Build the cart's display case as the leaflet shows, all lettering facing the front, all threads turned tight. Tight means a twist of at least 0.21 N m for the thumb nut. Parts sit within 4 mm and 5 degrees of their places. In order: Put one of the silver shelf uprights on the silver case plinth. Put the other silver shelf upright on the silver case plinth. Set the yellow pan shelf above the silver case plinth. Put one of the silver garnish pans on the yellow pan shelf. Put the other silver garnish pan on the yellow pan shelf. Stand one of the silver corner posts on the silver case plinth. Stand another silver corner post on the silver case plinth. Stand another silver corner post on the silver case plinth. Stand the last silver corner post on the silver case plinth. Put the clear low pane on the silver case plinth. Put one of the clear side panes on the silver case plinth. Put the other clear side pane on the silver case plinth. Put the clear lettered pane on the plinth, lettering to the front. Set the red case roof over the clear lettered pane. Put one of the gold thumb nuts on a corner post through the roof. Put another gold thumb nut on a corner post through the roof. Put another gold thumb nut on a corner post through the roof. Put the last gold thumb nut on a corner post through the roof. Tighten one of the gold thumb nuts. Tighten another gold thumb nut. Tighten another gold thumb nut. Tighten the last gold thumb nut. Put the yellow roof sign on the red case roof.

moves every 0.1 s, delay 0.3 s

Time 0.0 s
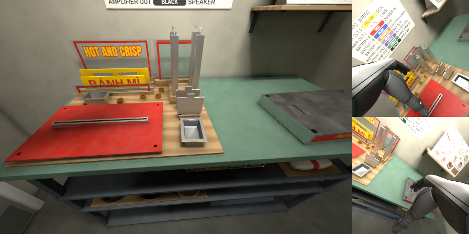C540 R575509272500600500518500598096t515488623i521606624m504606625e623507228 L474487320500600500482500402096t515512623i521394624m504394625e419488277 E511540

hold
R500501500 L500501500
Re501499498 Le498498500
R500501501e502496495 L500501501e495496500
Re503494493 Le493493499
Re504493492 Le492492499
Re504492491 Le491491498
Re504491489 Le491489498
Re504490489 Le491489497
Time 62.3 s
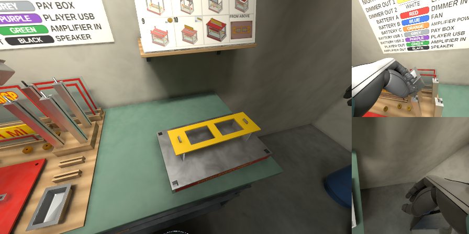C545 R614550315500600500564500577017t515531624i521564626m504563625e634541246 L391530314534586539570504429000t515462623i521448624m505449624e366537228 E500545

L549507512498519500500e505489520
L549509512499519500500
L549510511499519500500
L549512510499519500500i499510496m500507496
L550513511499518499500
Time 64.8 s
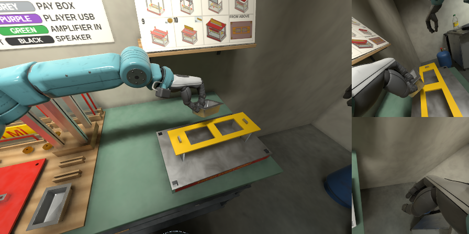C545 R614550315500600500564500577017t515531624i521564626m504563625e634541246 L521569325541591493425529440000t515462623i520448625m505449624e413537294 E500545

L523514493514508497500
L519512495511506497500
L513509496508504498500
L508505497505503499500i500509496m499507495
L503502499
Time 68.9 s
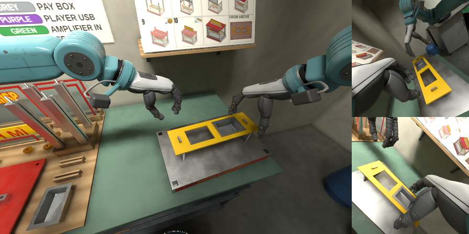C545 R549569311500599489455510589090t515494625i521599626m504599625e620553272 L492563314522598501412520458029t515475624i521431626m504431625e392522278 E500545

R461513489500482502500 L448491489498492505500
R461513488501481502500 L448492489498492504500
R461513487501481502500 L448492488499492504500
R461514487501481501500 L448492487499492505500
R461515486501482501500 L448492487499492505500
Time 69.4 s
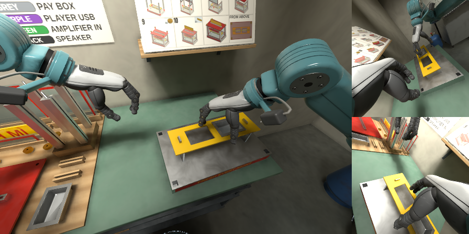C545 R528575306501599489427509568090t515494625i521599626m504599625e608559282 L464558308514599501417512445029t515475624i521431626m504431625e376526258 E500545

R461516485501482502500 L448492487499492504500
R462517485502481502500 L448492486499491504500
R462518485502481502500 L448493485499491504500
R462519484502482502500 L450493486499492504500
R462520484502482502500 L457494487499493504500
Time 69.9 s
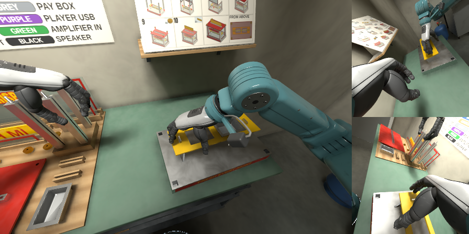C545 R507583299503600491408506538090t515494625i521599626m504599625e593565290 L436554300507600501426506433029t515475624i521431626m504431625e367534237 E500545

R462521484502481502500 L466495490499494503500
R461521484502481502500 L481498495
R462521484503482502500 L493499499500499501500e500503499
R466520486503484502500e471506501 L499500500e500503503
R472517488502487502500
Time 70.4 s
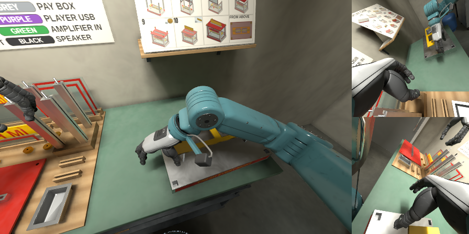C545 R487593290502600496400502504090t515494625i521599626m504599625e576572293 L412550292501600500436501424029t515475624i521431626m504431625e365541223 E500545

R483509493502492501500
hold
hold
hold
B500501500
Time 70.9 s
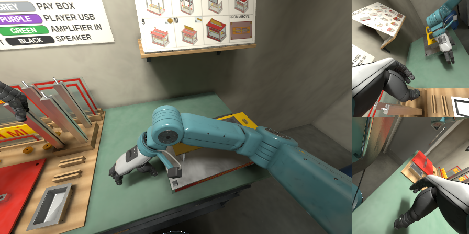C545 R471602283500600500402500478090t515494625i521599626m504599625e562575293 L410550292500600500436500423029t515475624i521431626m504431625e365542223 E500545

B498507500
B495518500
B492530500
B490541500
B488549500
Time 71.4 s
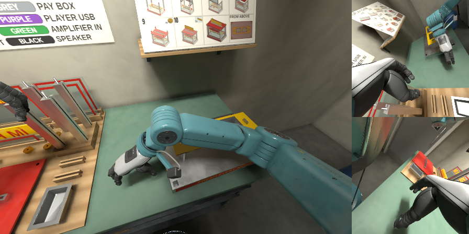C545 R470602283500600500403500478090t515494625i521599626m504599625e561575293 L410550292500600500436500423029t515475624i521431626m504431625e365542223 E500545

B486555500
B485559500
B485560500
B486557500
B487552500
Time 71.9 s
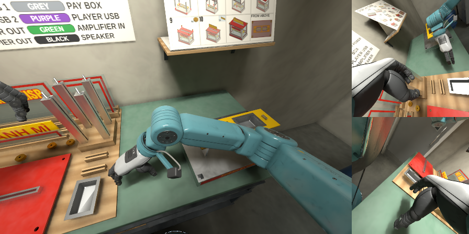C545 R470602283500600500402500478090t515494625i521599626m504599625e561575293 L410550292500600500436500423029t515475624i521431626m504431625e365542223 E500545

B489545500
B491536500
B493525500
B496513500
hold
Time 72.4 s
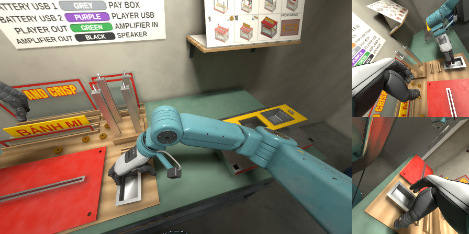C545 R471602283500600500402500478090t515494625i521599626m504599625e562575293 L410550292500600500436500423029t515475624i521431626m504431625e366542223 E500545

hold
hold
hold
hold
hold
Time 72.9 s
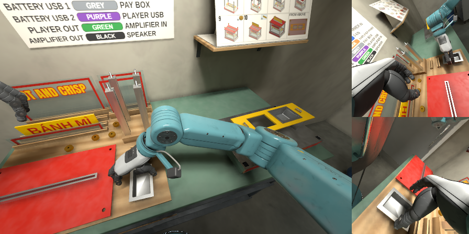C545 R470602283500600500402500478090t515494625i521599626m504599625e561575293 L410550292500600500436500423029t515475624i521431626m504431625e365542223 E500545

hold
R503498499
R505496498
R504497499500501500500
R501499500
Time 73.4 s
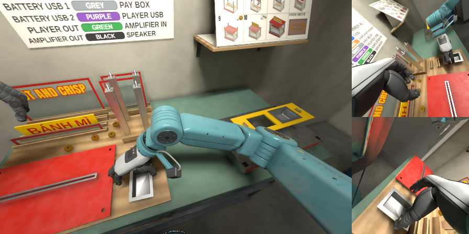C545 R471602283500600500402500478090t515494625i521599626m504599625e562575293 L410550292500600500436500423029t515475624i521431626m504431625e365542223 E500545

hold
hold
hold
R500511500t500501500i500499500
R500523500t500504501m500498500
R500527500t500501500
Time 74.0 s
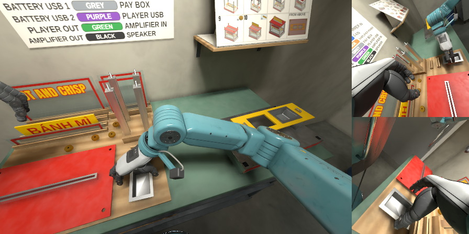C545 R472601283500600500402500479090t515494625i521599626m504599625e563575293 L410550292500600500436500423029t515475624i521431626m504431625e365542223 E500545

R500524500t500501500i500501500m500499500
R500514500t500506501i500497501m500498501
R501505500t500499500i500499500m500499500
Rt500503500i500498500m500498500
Rt500498499i500502499
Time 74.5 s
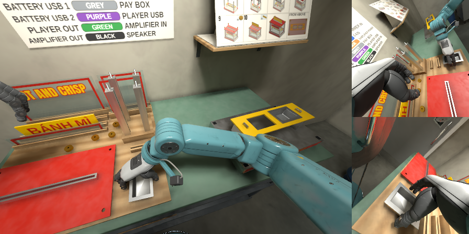C545 R472612283500600500402500479087t515496625i521599626m504597625e564580291 L410550292500600500436500423029t515475624i521431626m504431625e365542223 E500545

Rt500501499i500498499m500495500
Rt500502499
Rt500503500i500496500m500495500
Rt500505500i500496500m500495500
Rt500505500i500495500m500495500
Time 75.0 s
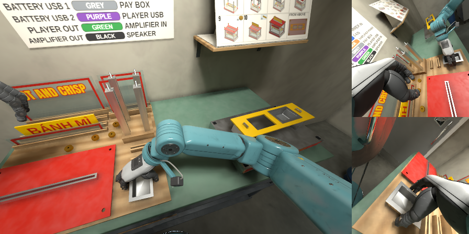C545 R472612283500600500402500479081t515499625i521596626m504593625e565581290 L410550292500600500436500423029t515475624i521431626m504431625e365542223 E500545

Rm500495500
Rt500504500i500496500m500495500
Rt500499500i500495500m500500499
Rm500501500
Rt500503500i500499500m500499500
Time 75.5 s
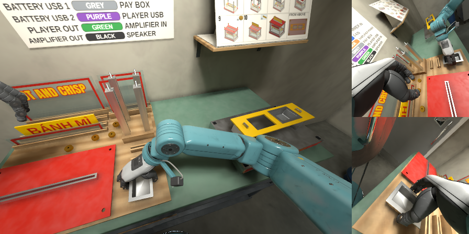C545 R472612283500600500402500479069t516504624i521590625m504587625e565581290 L410550292500600500436500423029t515475624i521431626m504431625e365542223 E500545

Rt500510500i500498500m500497500
Rt500516500i500495500m500495499
Ri500492500m500495499
Rt500514499i500490500m500494499
Rm500494500
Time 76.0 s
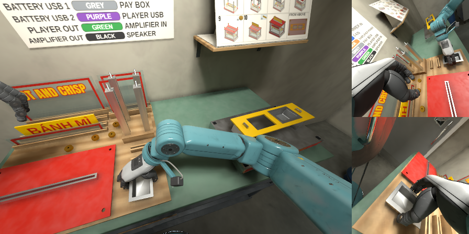C545 R472612283500600500402500479066t515505624i521588625m504586625e565581290 L410550292500600500436500423029t515475624i521431626m504431625e365542223 E500545

Rt501513499i500490500
hold
hold
R500486500
R501472501
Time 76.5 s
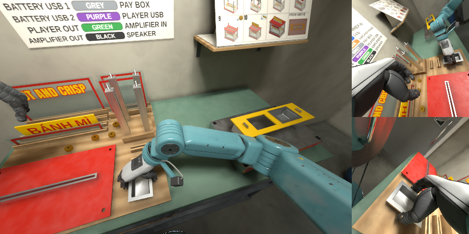C545 R472612283500600500402500479062t515508624i521587625m504584625e565581290 L410550292500600500436500423029t515475624i521431626m504431625e365542223 E500545

R507467504500504500500
R516469508499509500500
R529471514499514500500
R539474518499517500500
R545477520499518500500
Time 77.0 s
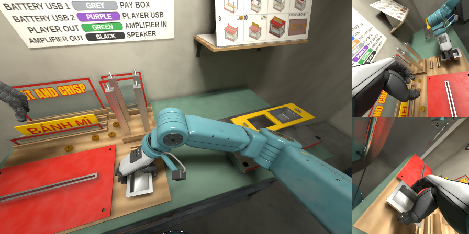C545 R474601284500600500402500483062t515508624i521587625m504584625e565576293 L410550292500600500436500423029t515475624i521431626m504431625e366542223 E500545

R547480521499518500500
R548482522500518499500
R549483522500517499500
R549484521500517500500
R549485521500517500500
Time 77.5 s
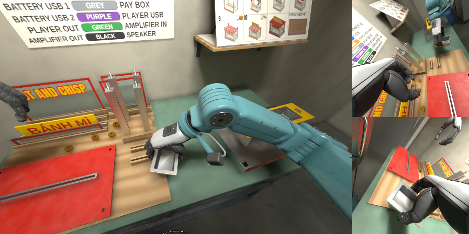C545 R496589294499600499401499514062t515508624i521587625m504583625e584571292 L410550292500600500436500423029t515475624i521431626m504431625e365542223 E500545

R550486521500517499500
R550487520499518499500
R550488520500518500500
R551489520500518500500
R551490520500518500500
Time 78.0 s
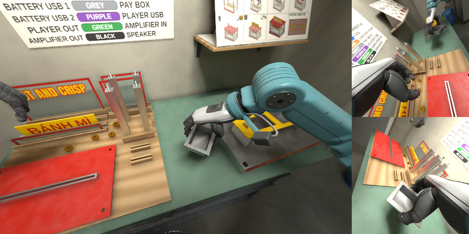C545 R523581306499600499411500545062t515508624i521587625m504583625e606564282 L410550292500600500436500423029t515475624i521431626m504431625e365542223 E500545

R551491521500518499500t502513500
R551494521500518499500
R551497521500519499500
R550500521501518499500
R547504521501517499500e513491478
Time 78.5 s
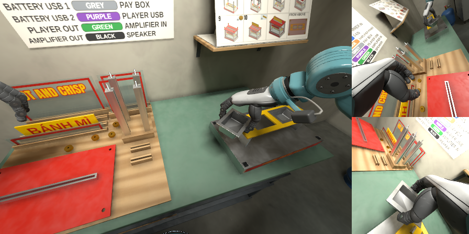C545 R550575317499600499431500572062t516507624i521587625m504583625e622558268 L410550292500600500436500423029t515475624i521431626m504431625e365542223 E500545

R541507519500516499500
R535508517500514499500
R527509513500511499500
R520508510501508499500
R513506507501505500500
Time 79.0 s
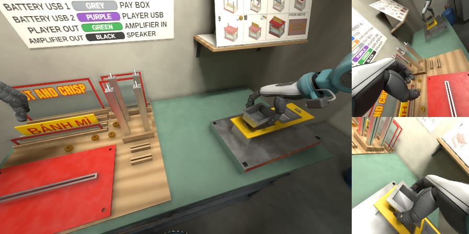C545 R574577328499600500457500590062t516507624i521586625m504583625e630554256 L410550292500600500436500423029t515475624i521431626m504431625e365542223 E500545

R508504504500503500500
hold
hold
hold
R500500500
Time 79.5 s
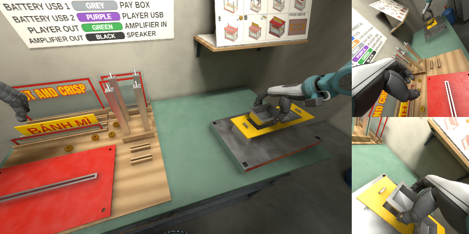C545 R583580333500600500467500595062t516507624i521586625m504583625e631554253 L410550292500600500436500423029t515475624i521431626m504431625e365542223 E500545

hold
Rt500514499
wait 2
R500507499
R501515498
R501518498
R500516499
R500510500
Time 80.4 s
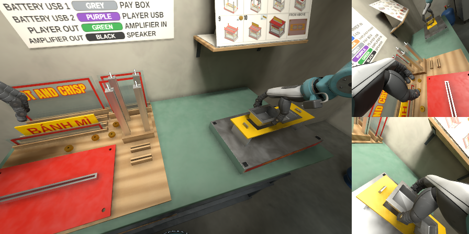C545 R583583333500600500467500594062t516507624i521587625m504583625e631554253 L410550292500600500436500423029t515475624i521431626m504431625e365542223 E500545

hold
hold
R500501500499500500500t500510500i499493500m500497500
Rt500503500i500498500m500499500
Rt500499500i500501500m500501500
Rt500499500
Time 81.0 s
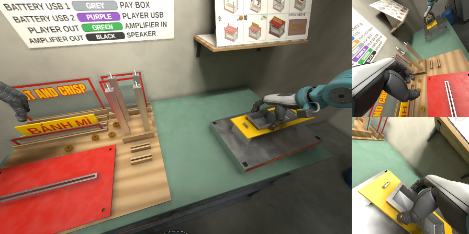C545 R583588332500600500467500594062t516507624i521587625m504583625e632555251 L410550292500600500436500423029t515475624i521431626m504431625e365542223 E500545

Rt500499500i500502500m500502500
hold
Rt500498500i500503500m500504500
Rm500505501
hold
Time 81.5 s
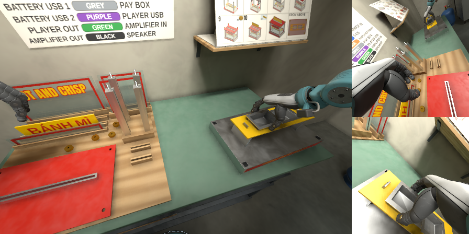C545 R583588332500600500467500594066t516505624i521588625m504584625e631555251 L410550292500600500436500423029t515475624i521431626m504431625e365542223 E500545

Ri500501500m500504501
Rt500498500i500501500m500507500
Rm500509500
Rt499499500m500509500
hold
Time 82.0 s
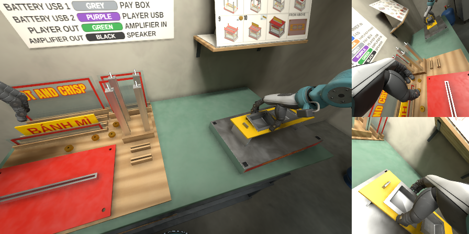C545 R583588332500600500467500595071t516503624i521591625m504586625e631555251 L410550292500600500436500423029t515475624i521431626m504431625e365542223 E500545

Rt499498500i500502500m500506500
Rt500496500i500505500m500507500
Ri500504500m500507500
hold
R500497500m500498500
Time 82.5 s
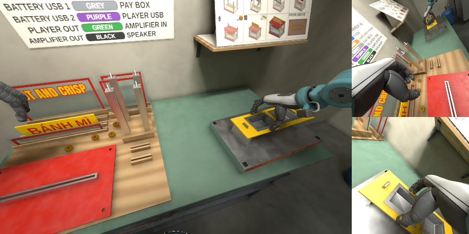C545 R583588332500600500467500595077t515501624i521592625m504595625e631555251 L410550292500600500436500423029t515475624i521431626m504431625e365542223 E500545

R500484500m500495500
R497471501t500504500i500497500m500497500
R485468503499501505500t500510500i500491500m500493500
R470473505498501510500t500513500i500487500m500489500
R459482507497501512500t500513500i500488500m500487500
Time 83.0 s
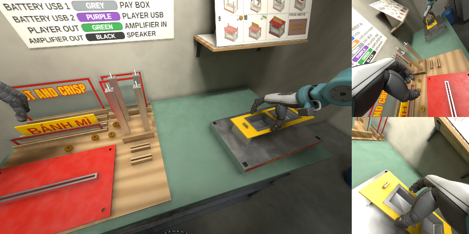C545 R583586332500600499467501594085t515498624i521596625m504599625e631554252 L410550292500600500436500423029t515475624i521431626m504431625e365542223 E500545

R452489507496501512500t500512500i500488500m500488500
R449494507496500512500t500504500i500495500m500488500e482507528
R449497507497500512500t500503500i500495500m500495500
R449499507497500511500t500502500i500498500m500495500
R449500506497501511500t500501500m500501500
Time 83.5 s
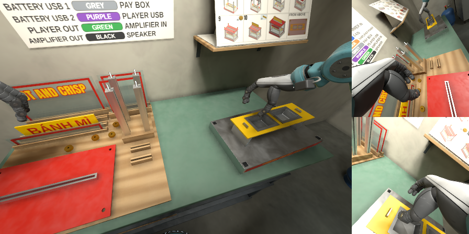C545 R566573334484599495469500595055t516513624i521581625m504585625e625557264 L410550292500600500436500423029t515475624i521431626m504431625e365542223 E500545

R449500506497501511500t500506500i500495500m500498500
R449501506498500510500t499500500i500499500m500500501
R448501506498500510500t500505500i500497500m500498500
R448501505497501510500t500499500i500502500
R449501505497501510500i500502500
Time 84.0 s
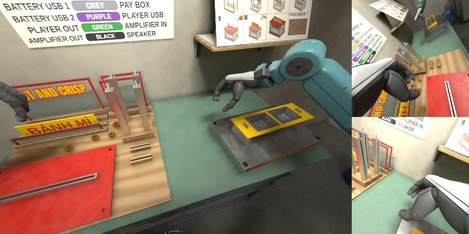C545 R538572337464593489470500595045t516517624i521576625m504579625e612562278 L410550292500600500436500423029t515475624i521431626m504431625e365542223 E500545

R449501504497501510500m500499500
R449501503497501510500
R448501503497501510500
R448502503498501510500e466507511
R450502503498501509500
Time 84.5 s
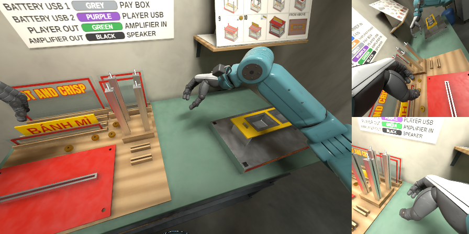C545 R509572340448584484470500596043t515518624i521576625m504577625e595567288 L410550292500600500436500423029t515475624i521431626m504431625e365542223 E500545

R457500502498501508500
R466501501498501506500
R482501501499501504500
R494500500
hold
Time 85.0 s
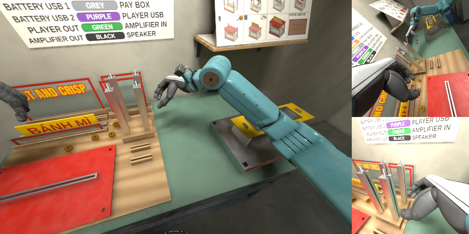C545 R482572341435573481472500596043t515518624i521576625m504576625e577571293 L410550292500600500436500423029t515475624i521431626m504431625e365542223 E500545

hold
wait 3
R501500501
hold
hold
hold
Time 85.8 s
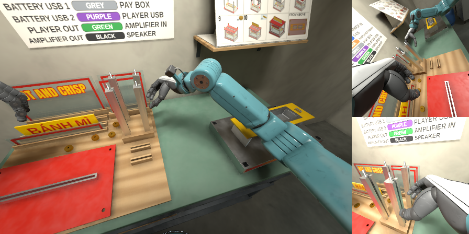C545 R477573341432571481473500596043t515518624i521576625m504576625e574572294 L410550292500600500436500423029t515475624i521431626m504431625e365542223 E500545

R494506498500499500500t500504500i500496500m500496500
R487513497t500505500i500497500m500499500
R484516496500499500500t500502500i500498500m500498500
R484515496t500503500i500498500m500499500
R486514496t500510498i500493499m500496499
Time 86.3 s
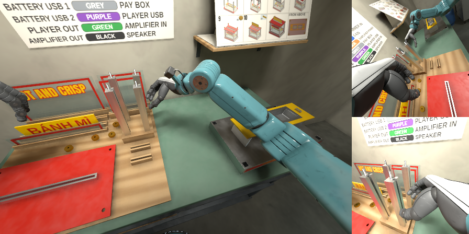C545 R476574340432571480472500596040t515519624i521574625m504575625e573572294 L410550292500600500436500423029t515475624i521431626m504431625e365542223 E500545

R488513496t500501500i500499500m500499500
R492508497t500507499i500495499m500497500
Rt500495501i500503501m500500501
hold
Rt500500501i500499500m500498500
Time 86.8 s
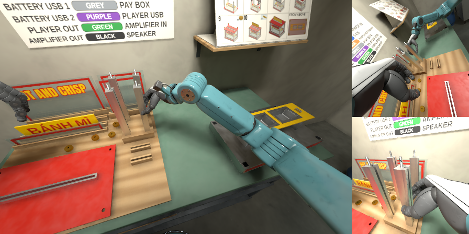C545 R468582338432571479471500596030t515526624i521570625m504572625e568576292 L410550292500600500436500423029t515475624i521431626m504431625e365542223 E500545

Rt500504500i500494500m500495500
Rm500495500
Rt500505500i500495500m500495500
Rt500504500i500494500m500495500
Rt500499500i500494500m500495500
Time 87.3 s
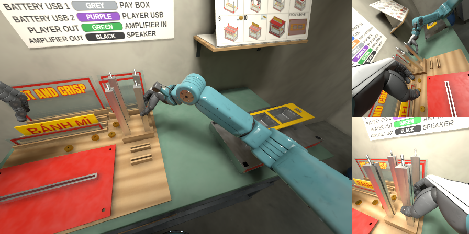C545 R468582338432571480471500596027t516526624i521567625m504569625e567577292 L410550292500600500436500423029t515475624i521431626m504431625e365542223 E500545

Ri500499500m500495500
Rt500508498i500496498m500499499
Rt501518495i500493497m500498498
Rt502524493i499488496m500496498
Rt502521494m500494498
